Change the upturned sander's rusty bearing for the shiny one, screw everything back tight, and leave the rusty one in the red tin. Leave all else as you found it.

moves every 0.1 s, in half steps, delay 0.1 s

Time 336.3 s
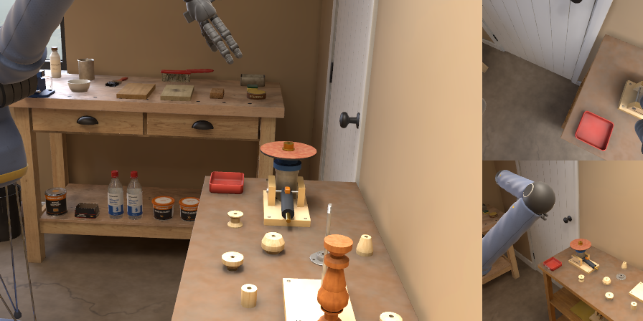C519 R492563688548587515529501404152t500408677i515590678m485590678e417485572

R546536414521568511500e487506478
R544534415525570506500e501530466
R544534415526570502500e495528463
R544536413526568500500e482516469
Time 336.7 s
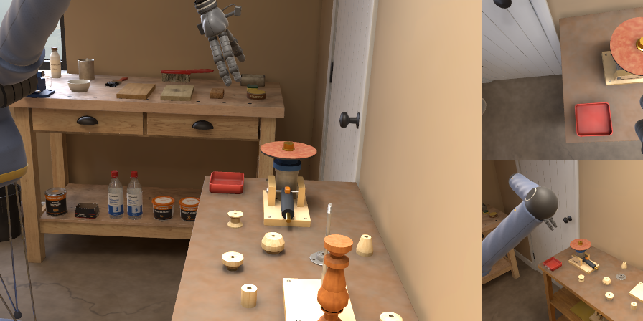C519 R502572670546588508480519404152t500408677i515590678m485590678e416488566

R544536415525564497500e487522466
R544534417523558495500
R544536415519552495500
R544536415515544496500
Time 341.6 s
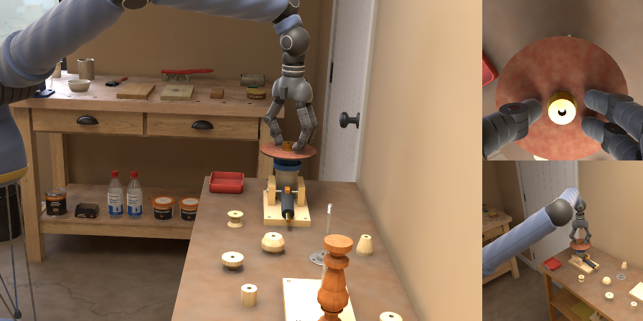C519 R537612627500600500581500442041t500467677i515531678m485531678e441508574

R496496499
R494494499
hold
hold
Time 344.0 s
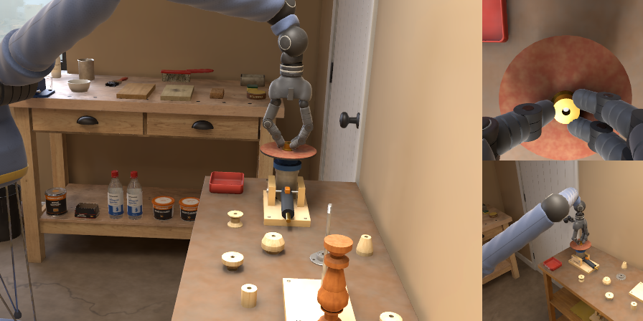C519 R536612627500600500600500502013t500482676i515519677m485516677e439503576

R498494500498396500500
R496494499500396500500e495466536
R496494499500396500500
R496494501500394500500
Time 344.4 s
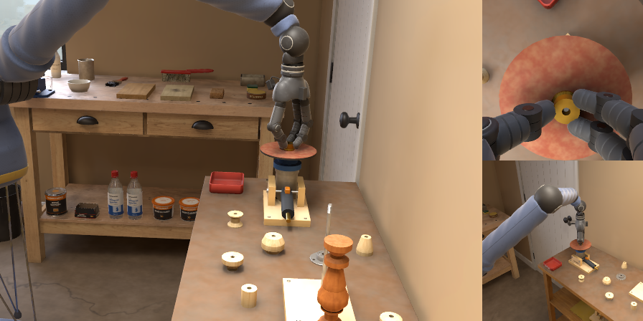C519 R537612626500600500570500571013t500482676i515519678m485516677e436494583

R496494501500392498500e496466546
R496494501500392498500
R494492503498392500500
R494492503498392500500
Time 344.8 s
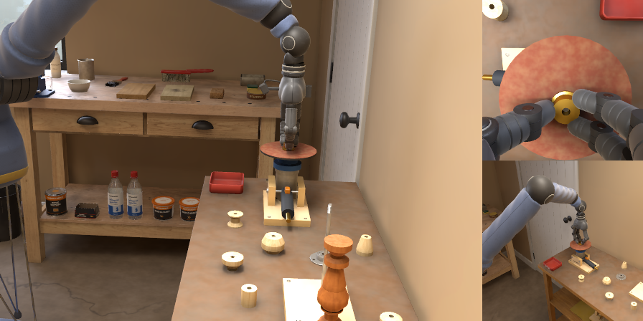C519 R538612626500600500498500600013t500481676i515519678m485516677e433485592

R494494503500392500500
R494492503500392500500e500474555
R492492501500392500500e500474561
R492492501500390498500e500478559
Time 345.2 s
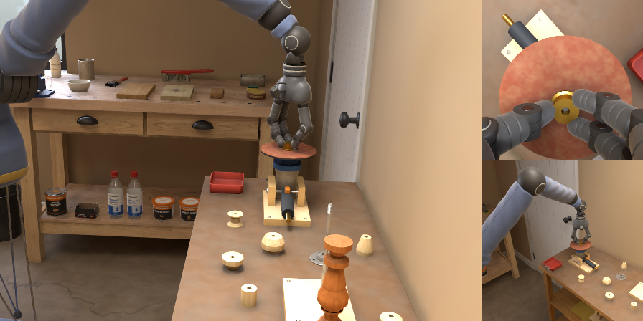C519 R538612627499600500427500568013t500481676i515519677m485516677e432478603

R492492501500390498500
R492492501500392500500
R492492501500392500500
R492492501500396500500
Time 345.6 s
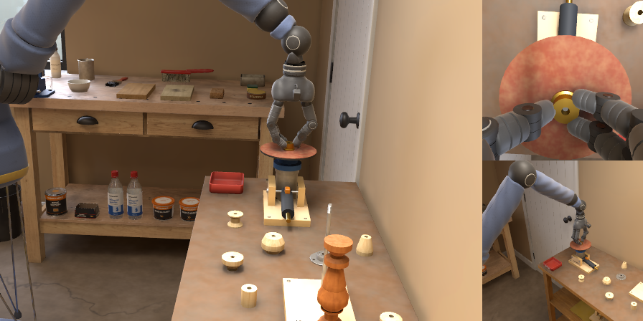C519 R538612628500600500400500504013t500481676i515519677m485516677e430472616

R490492501500402498500
R490492501500406498500e509502519
R492492499500406500500e510508499
R492492499500406500500e511510493
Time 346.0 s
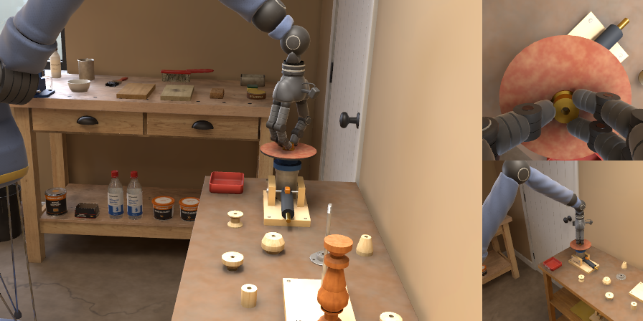C519 R538612628500600500430500428013t500481676i515519678m485516677e429469625

R492492499500406500500e511510495
R492492499500406500500e511510493
R492492499500406500500e511510493
R492492499500406500500e511508495
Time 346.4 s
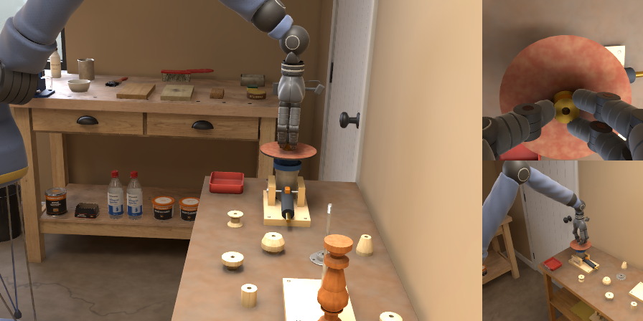C519 R537612628500600500493500400013t500481676i515519678m485516677e429469625

R494492499500406500500e511510495
R494492499500406500500e511510495
R494492499500408500500e511510495
R494492499500408500500e513508496
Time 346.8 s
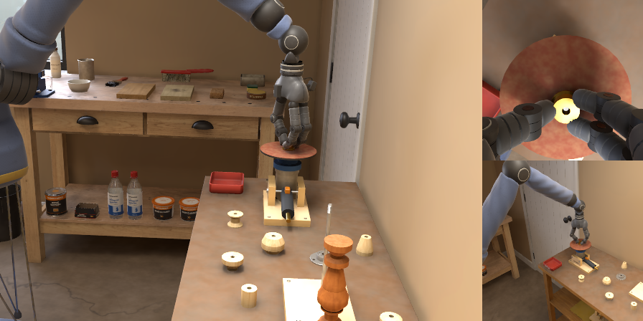C519 R537612628500600500552500415013t500482676i515519678m485516677e429469624

R494492499500408500500e512510498
R494492499500436500500e512510498
R496492501500474500500
R496492501i500471486
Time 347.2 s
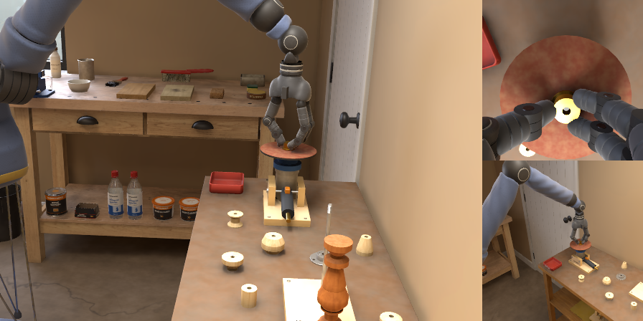C519 R537612627500600500592500461013t500482676i515519678m485516677e428469624

hold
R496496499500500500500
hold
hold
hold
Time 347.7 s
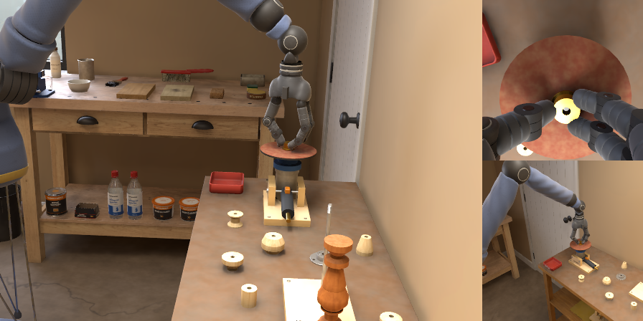C519 R537612627501600500593499462013t500482676i515519678m485516677e428469624

R496496499500500500500
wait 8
R496494501500502500500t500521490i500480492m500485494
R495492503500504502500t500505498i500495499m500496499
Rt500499500i500501500m500501500
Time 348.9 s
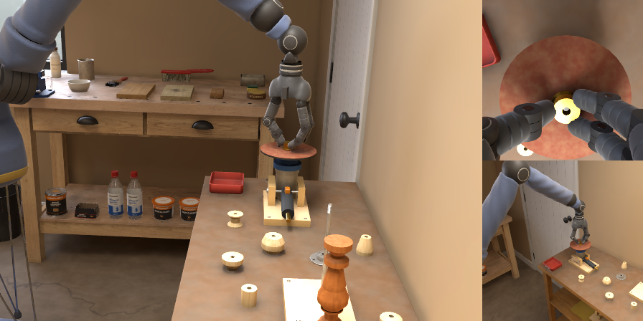C519 R537612627501600500592499461014t500482676i515520678m485517677e428469624

R496492501502502500500t500498500i500502500m500502500
Rt500497500i500503500m500502500
R496494501500502500500t500495499i500504499m500505499
Rt500494500i500504499m500505499
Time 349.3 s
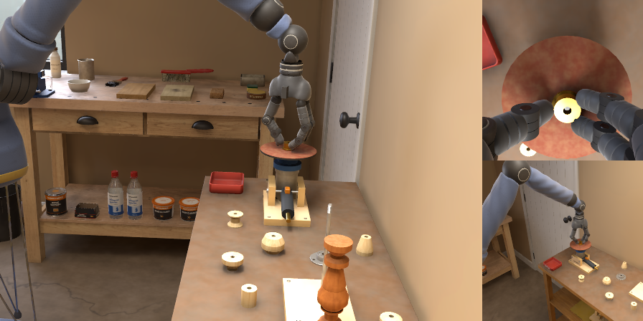C519 R536611627500600500592500460021t500479676i515524679m485521678e428469623

R498496502500510500500m500506499
R498496500500546500500i500501500m500504500
R498498498500586500500t500499501
R500498500500606500500m500500501
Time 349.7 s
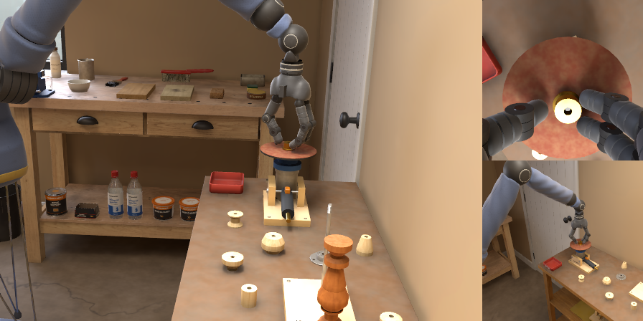C519 R536611628500600500585500447030t500474676i515527678m485526677e429469621

R500496502500608500500m500499501
R502496502500608500500i500499500
R500496500500608500500
R500496500500608500500
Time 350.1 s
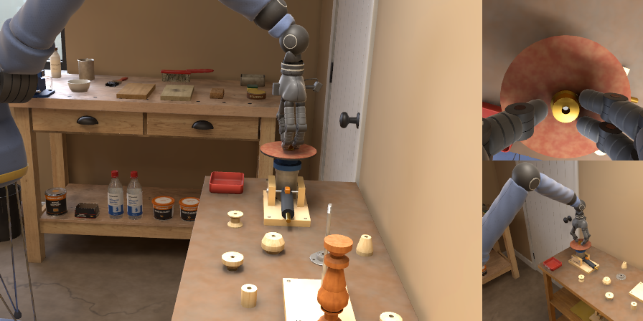C519 R537611628500600500521500402030t500473677i515526678m485526678e430474609

R498496500500608500500
R500498498500608500500
R500498498500608500500
R498498498500608500500
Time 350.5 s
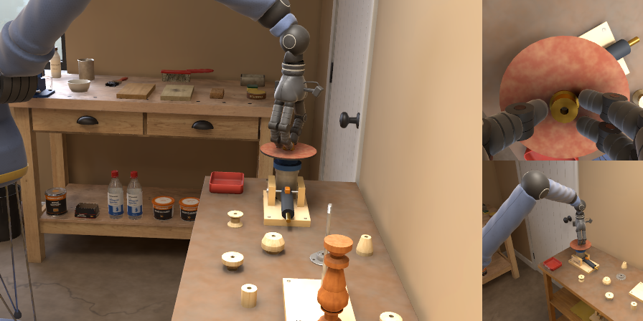C519 R538611628500600500436500423030t500473677i515525678m485526678e432481597

R498496500500608500500
R498496500500608500500
R496496497500608500500
R496498497500606500500
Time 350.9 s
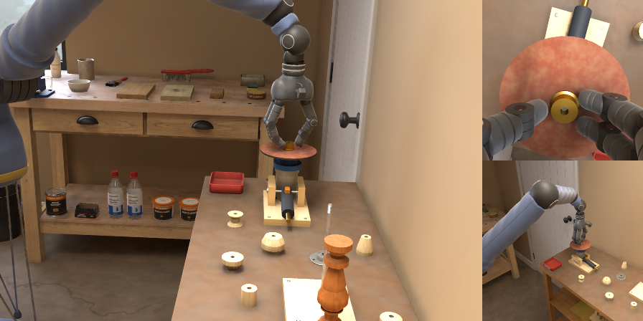C519 R538611627500600500400500494030t500473677i515525678m485526678e435490587

R496498497500604500500
R498498500500604502500
R496496497500604502500
R496496499500602500500
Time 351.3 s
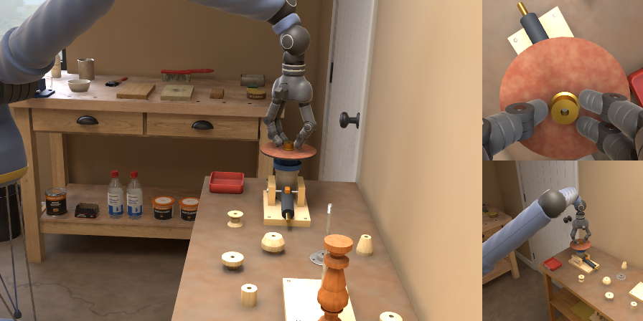C519 R538611627500600500425500566030t500473677i515525678m485526678e438499579

R496496499500602500500
R494498499502602500500
R494498499502600500500
R494498499500596500500
